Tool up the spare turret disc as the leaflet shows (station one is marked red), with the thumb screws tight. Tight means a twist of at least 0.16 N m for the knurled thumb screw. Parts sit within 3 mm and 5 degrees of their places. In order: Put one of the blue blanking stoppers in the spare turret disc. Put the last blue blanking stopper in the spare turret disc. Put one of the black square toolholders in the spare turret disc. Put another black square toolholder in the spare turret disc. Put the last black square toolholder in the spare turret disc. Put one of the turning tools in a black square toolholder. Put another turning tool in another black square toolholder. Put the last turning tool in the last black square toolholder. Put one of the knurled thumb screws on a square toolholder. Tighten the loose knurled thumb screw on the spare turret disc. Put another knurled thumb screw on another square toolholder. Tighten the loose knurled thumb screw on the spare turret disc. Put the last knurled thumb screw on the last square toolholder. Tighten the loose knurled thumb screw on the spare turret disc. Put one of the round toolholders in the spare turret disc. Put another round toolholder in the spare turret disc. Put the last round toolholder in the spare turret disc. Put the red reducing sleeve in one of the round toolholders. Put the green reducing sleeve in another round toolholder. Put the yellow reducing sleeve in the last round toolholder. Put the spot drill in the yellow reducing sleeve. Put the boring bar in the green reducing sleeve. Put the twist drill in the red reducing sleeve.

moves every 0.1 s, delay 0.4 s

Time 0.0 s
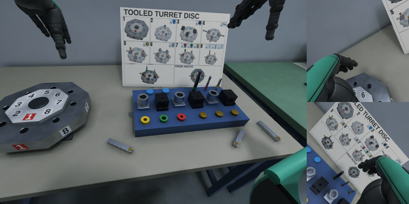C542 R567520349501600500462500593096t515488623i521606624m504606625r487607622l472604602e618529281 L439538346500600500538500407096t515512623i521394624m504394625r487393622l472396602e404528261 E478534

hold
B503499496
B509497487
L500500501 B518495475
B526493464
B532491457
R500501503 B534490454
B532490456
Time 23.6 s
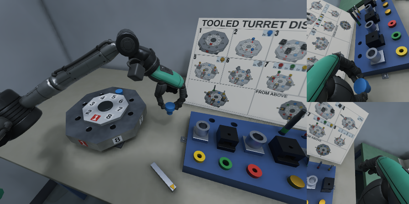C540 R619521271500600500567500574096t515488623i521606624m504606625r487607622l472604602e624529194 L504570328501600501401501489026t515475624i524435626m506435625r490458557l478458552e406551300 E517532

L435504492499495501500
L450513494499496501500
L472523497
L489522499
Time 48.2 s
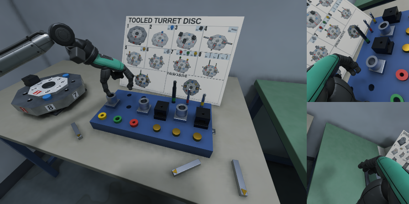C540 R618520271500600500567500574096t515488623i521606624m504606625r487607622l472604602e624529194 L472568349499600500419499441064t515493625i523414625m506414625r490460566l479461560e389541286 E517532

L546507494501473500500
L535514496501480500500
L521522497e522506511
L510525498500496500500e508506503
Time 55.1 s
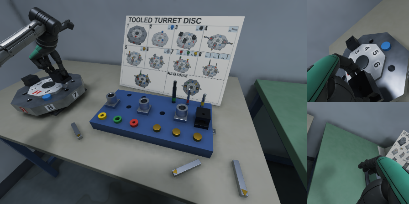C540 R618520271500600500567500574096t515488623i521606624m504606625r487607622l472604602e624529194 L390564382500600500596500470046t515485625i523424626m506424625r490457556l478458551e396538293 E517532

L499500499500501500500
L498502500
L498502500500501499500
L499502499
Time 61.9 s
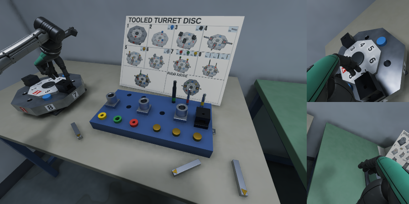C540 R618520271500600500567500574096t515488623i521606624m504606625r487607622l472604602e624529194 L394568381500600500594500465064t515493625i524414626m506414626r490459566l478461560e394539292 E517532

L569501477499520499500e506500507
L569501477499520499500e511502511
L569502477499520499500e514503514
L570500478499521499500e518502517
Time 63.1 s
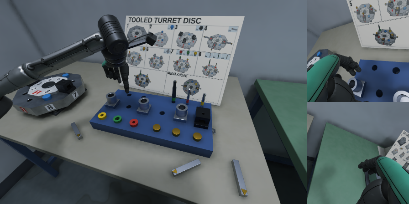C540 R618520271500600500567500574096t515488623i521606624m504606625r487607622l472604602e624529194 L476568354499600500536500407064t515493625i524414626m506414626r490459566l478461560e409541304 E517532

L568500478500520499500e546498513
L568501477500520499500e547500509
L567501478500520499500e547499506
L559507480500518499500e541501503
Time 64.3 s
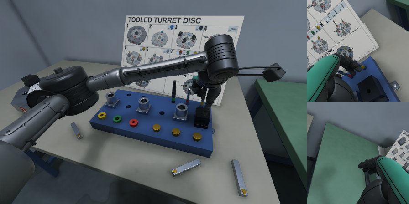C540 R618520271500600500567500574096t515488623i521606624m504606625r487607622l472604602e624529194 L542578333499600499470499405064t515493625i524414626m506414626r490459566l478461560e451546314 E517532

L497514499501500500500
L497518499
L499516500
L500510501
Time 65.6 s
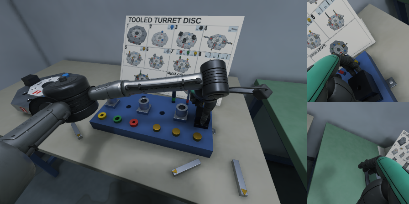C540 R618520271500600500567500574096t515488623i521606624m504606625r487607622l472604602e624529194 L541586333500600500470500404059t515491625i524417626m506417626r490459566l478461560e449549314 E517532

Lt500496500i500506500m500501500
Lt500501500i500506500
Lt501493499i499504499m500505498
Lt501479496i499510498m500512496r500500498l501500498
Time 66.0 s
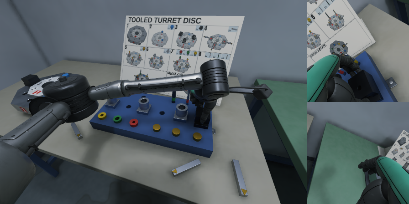C540 R618520271500600500567500574096t515488623i521606624m504606625r487607622l472604602e624529194 L541586333500600500470500404050t515487625i524422626m506422626r490459566l478461560e449549313 E517532

Lt503466491i498516496m500518494r500500497
Lt503464490i498518496m499518494l501500497
L500496500t503464490i498519496m499520494r500500497
L500489500r500500497l501500498
L500480500l500500498e501488502
L500472499r500500497l500500498
L499466499
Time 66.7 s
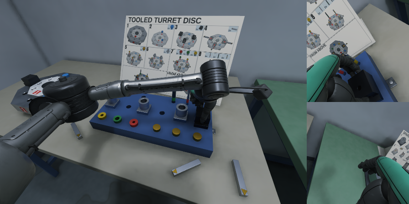C540 R618520271500600500567500574096t515488623i521606624m504606625r487607622l472604602e624529194 L541586333500600500470500405046t515484624i524423625m506423625r490460563l479461557e449549313 E517532

L500464499r500499497l500499498
L497461500
L493458501
L477459503r499499498l500499498
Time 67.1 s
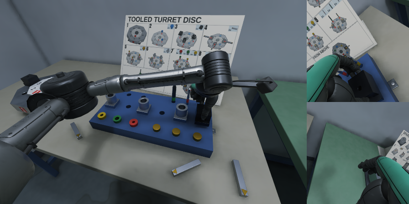C541 R618520271500600500567500574096t515488623i521606624m504606625r487607622l472604602e624529194 L541579333500600500470500404046t515485625i524424625m506424625r490460560l479461554e449545314 E517532

L454469507e460489499
L436481510e441496495
L428489512e433502489
L427494512e433505482
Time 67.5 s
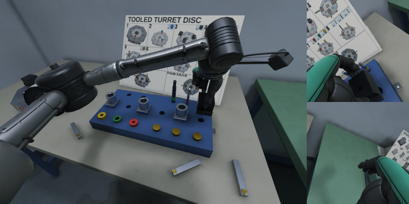C541 R618520271500600500567500574096t515488623i521606624m504606625r487607622l472604602e624529194 L539564333500600500470500405046t515485625i524424625m506424625r490459558l479460553e448539314 E517532

L428496512e433504475
L429496511e437501469
L429496511e440499463
L429495511e443496457
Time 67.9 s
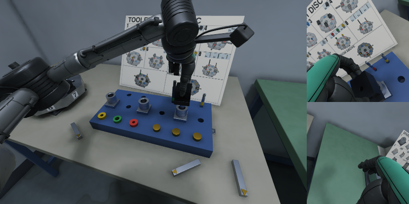C541 R618520271500600500567500574096t515488623i521606624m504606625r487607622l472604602e624529194 L514558337500600501470501405046t515485625i524424625m506425625r490458556l478459551e423539310 E517532

L429494511t501463489r500499500l500499500e449495453
L429495511e454493449
L429494512e461488448
L429495512
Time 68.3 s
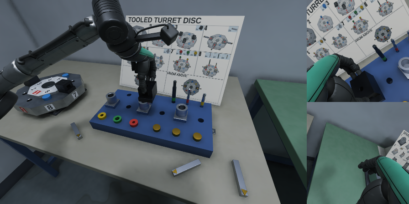C541 R618520271500600500567500574096t515488623i521606624m504606625r487607622l472604602e624529194 L486558342500600501470501405046t515485625i524424625m506425625r490458556l478459551e398539296 E517532

L429494511
L429495511
L429494511
L429495511
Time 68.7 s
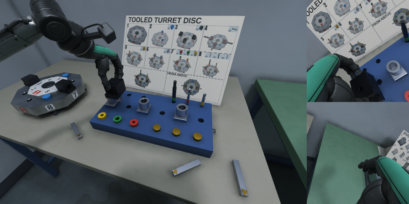C541 R618520271500600500567500574096t515488623i521606624m504606625r487607622l472604602e624529194 L457557347500600500470500405046t514485625i524425625m506424625r490457556l478458551e382535275 E517532

L430495511
L430495511
L430494512
L429494511
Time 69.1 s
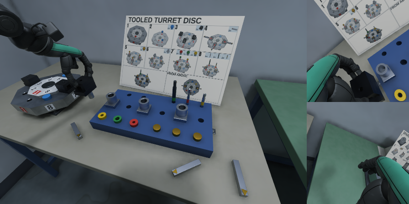C540 R618520271500600500567500574096t515488623i521606624m504606625r487607622l472604602e624529194 L428556352500600500470500405046t514485625i524425625m506424625r490457556l478458551e376532259 E517532

L430494511
L430494511
L431494512
L434499511t504463489
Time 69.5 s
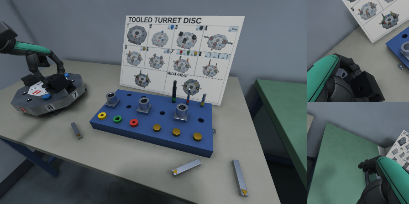C540 R618520271500600500567500574096t515488623i521606624m504606625r487607622l472604602e624529194 L399555357500600500470500405046t514485625i524425625m506424625r490457556l478458551e376531255 E517532

L440507510
L455516507
L476522504
L493519501
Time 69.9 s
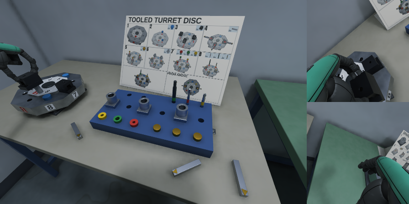C540 R618520271500600500567500574096t515488623i521606624m504606625r487607622l472604602e624529194 L370554362500600501470501404046t514485625i524425625m506424625r490457556l478458551e377533263 E517532

L501509499
hold
hold
hold
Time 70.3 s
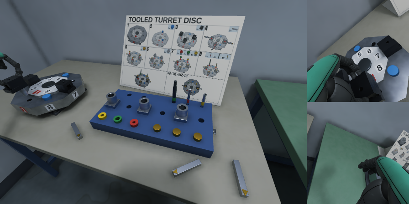C541 R618520271500600500567500574096t515488623i521606624m504606625r487607622l472604602e625529194 L354563364500600500470501404046t514485625i524424625m506424625r490457556l478458551e380535269 E517532

hold
hold
L502495498
hold
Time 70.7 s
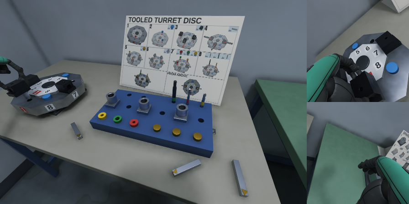C541 R618520271500600500567500574096t515488623i521606624m504606625r487607622l472604602e625529194 L354565364500600501470500404046t515485625i524424625m506424625r490457556l478458551e379535268 E517532

L502495498
hold
hold
hold
L501498499
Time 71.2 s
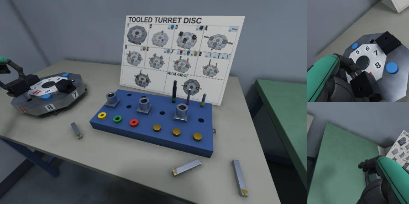C541 R618520271500600500567500574096t515488623i521606624m504606625r487607622l472604602e624529194 L355565364500600501470500404046t515485625i524424625m506424625r490457556l478458551e379534268 E517532

L501500499499501500500
L501502499
L501502500
L501502499
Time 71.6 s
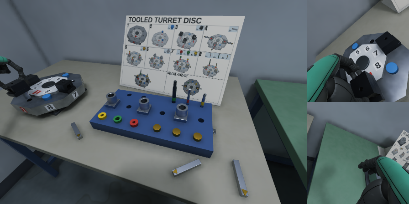C541 R618520271500600500567500574096t515488623i521606624m504606625r487607622l472604602e624529194 L355565364500600501470500404046t515485625i524424625m506424625r490457556l478458551e379534268 E517532

L501502499
L501502498
L501503498
L501502499
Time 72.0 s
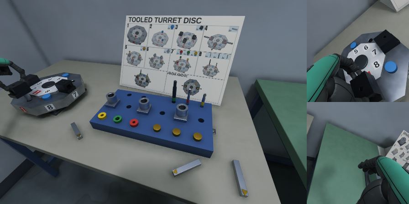C541 R618520271500600500567500574096t515488623i521606624m504606625r487607622l472604602e625529194 L355567364500600500470500405046t514485625i524424625m506424625r490457556l478458551e379535268 E517532

L501502499
L501501499
L501501498
L501502498
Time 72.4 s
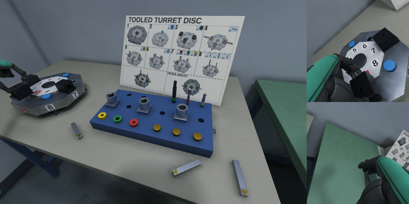C541 R618520271500600500567500574096t515488623i521606624m504606625r487607622l472604602e625529194 L355570364499600500470499405046t514485625i524424625m506424625r490457556l478458551e379535268 E517532

L501502498
L501502499
L501501499
L501502499
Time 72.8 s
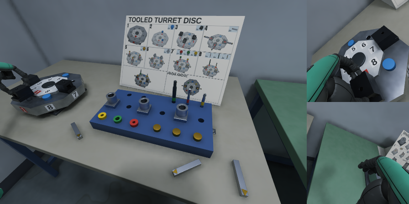C541 R618520271500600500567500574096t515488623i521606624m504606625r487607622l472604602e624529194 L355572364500600500470500405046t514485625i524424625m506424625r490457556l478458551e379535267 E517532

L500503499m499518495
L500505499
L500504499
L501502499
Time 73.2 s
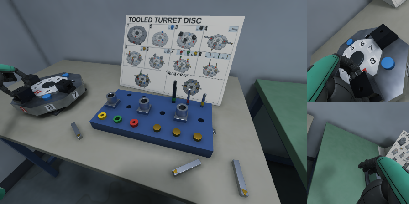C540 R618520271500600500567500574096t515488623i521606624m504606625r487607622l472604602e624529194 L355574364500600500470500405046t515485625i524425625m506425625r490457556l478458551e378535267 E517532

L501501499
L501503499
L500505499
L500507499
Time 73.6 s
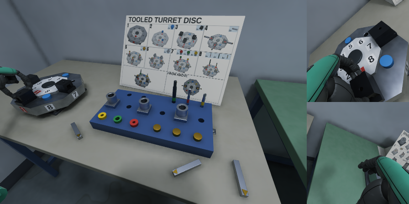C541 R618520271500600500567500574096t515488623i521606624m504606625r487607622l472604602e624529194 L354576364500600500470500405046t515485625i523424626m505424626r490457556l478458551e378535266 E517532

L500497500500500500500
L500497500499500500500
hold
hold
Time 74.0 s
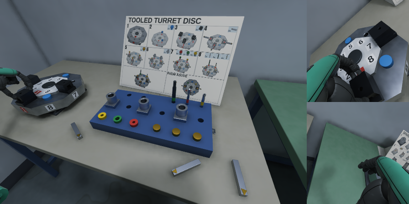C540 R618520271500600500567500574096t515488623i521606624m504606625r487607622l472604602e624529195 L354577364500600501470501405046t514485624i523424625m505424626r490457556l478458551e378535266 E517532

hold
hold
hold
L500500499499500500500
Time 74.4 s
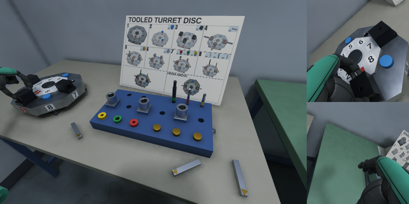C540 R618520271500600500567500574096t515488623i521606624m504606625r487607622l472604602e624529194 L354576364500600500470500405046t515485624i523424626m505424626r490457556l478458551e378535266 E517532

L500502499
L500504499
L500505499
L500507499498500501500
L499498500500500500500
L500497500499500500500
hold
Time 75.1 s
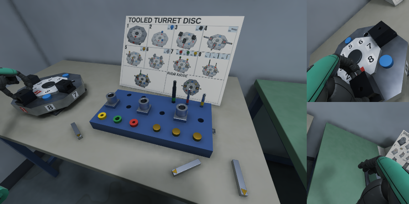C540 R618520271500600500567500574096t515488623i521606624m504606625r487607622l472604602e624529195 L354577364500600501470500405046t515485624i523424626m505424626r490457556l478458551e378535266 E517532

hold
hold
hold
hold
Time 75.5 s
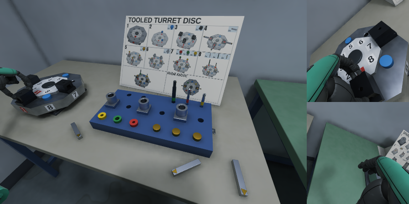C540 R618520271500600500567500574096t515488623i521606624m504606625r487607622l472604602e624529194 L354576364499600500470500405046t515485624i523424626m505424626r490457556l478458551e378535266 E517532

L500500499499500500500t502463490i499518496
L500502499
L500503499
L500505499
L500507498
L500509498498500500500
L499498500499500500500
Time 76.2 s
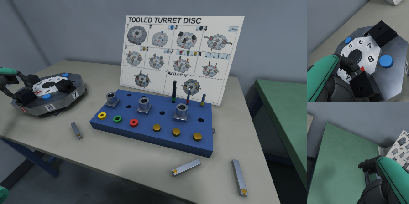C540 R618520271500600500567500574096t515488623i521606624m504606625r487607622l472604602e624529194 L354577364499600500470500405046t515485625i524424626m505424626r490457556l478458551e378535266 E517532

hold
hold
L500498499
hold
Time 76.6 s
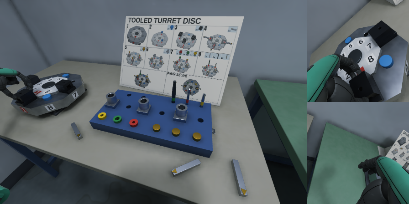C540 R618520271500600500567500574096t515488623i521606624m504606625r487607622l472604602e624529195 L354577364499600500471500404046t514485624i524424625m505424625r490457556l478458551e378535267 E517532

hold
L501486499499500500500
L501473500
L501464500499500500500
L501466499
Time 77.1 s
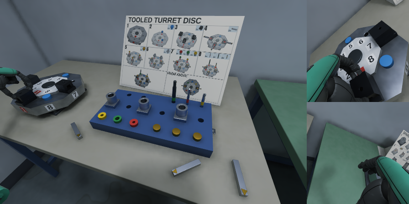C540 R618520271500600500567500574096t515488623i521606624m504606625r487607622l472604602e624529194 L354576364499600500470500405046t514485625i524425626m506424626r490457556l478458551e378535266 E517532

L502476498
hold
hold
hold
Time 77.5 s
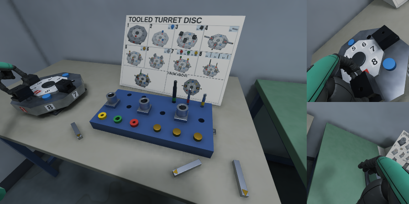C541 R618520271500600500567500574096t515488623i521606624m504606625r487607622l472604602e625529194 L355568364500600499470499405046t514485625i524424626m505424626r490457556l478458551e380535269 E517532

L501498499
L502499499501500501500
L502501499502500501500
L501502499502499501500
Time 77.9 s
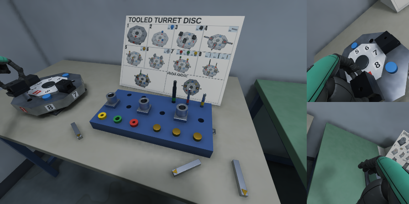C541 R618520271500600500567500574096t515488623i521606624m504606625r487607622l472604602e625529194 L354565364500600498470498405046t514485625i524424626m505424626r490457556l478458551e380535270 E517532

L501503499
L501502499
L501501499
L501502499
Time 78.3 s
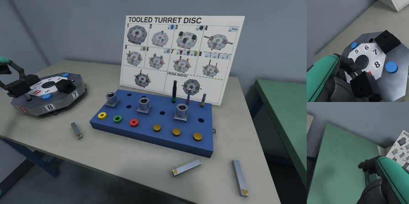C541 R618520271500600500567500574096t515488623i521606624m504606625r487607622l472604602e624529194 L355566364499600500470499405046t514485625i524424626m505424626r490457556l478458551e379534268 E517532

L501503499t504463489m500519494
L501503499
L501502498
L501501498
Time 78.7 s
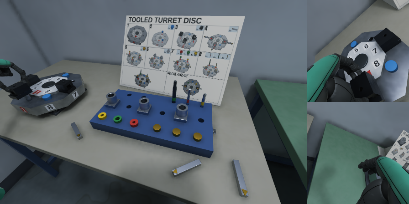C540 R618520271500600500567500574096t515488623i521606624m504606625r487607622l472604602e624529194 L355568364498600500471500404046t514485625i524424626m505424626r490457556l478458551e379534267 E517532

L501502498
L501502499
L501502498
L501502498
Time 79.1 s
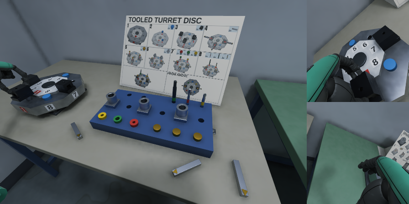C541 R618520271500600500567500574096t515488623i521606624m504606625r487607622l472604602e625529194 L355571364498600500471500404046t514485625i524424626m506424626r490457556l478458551e378534266 E517532

L501502498
L501503499
L500505499
L500503499t505463489
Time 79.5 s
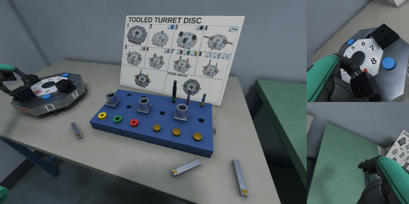C541 R618520271500600500567500574096t515488623i521606624m504606625r487607622l472604602e625529194 L355573364498600500471500404046t514485624i524424626m506424626r490457556l478458551e378534265 E517532

L501502499
L501501498
L501503499
L500506499
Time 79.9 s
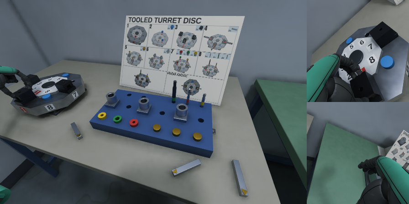C541 R618520271500600500567500574096t515488623i521606624m504606625r487607622l472604602e625529194 L355576364498600500471500404046t514485625i524424626m506424626r490457556l478458551e378534265 E517532

L500508499
L500497500
hold
hold
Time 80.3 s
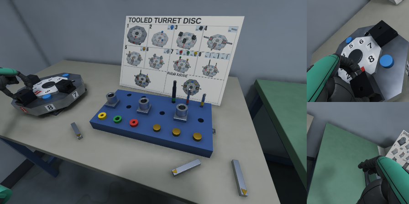C540 R618520271500600500567500574096t515488623i521606624m504606625r487607622l472604602e624529194 L354577364498600501471501404046t515485625i524424626m506424626r490457556l478458551e378534265 E517532

hold
hold
L501498499500500500500
hold
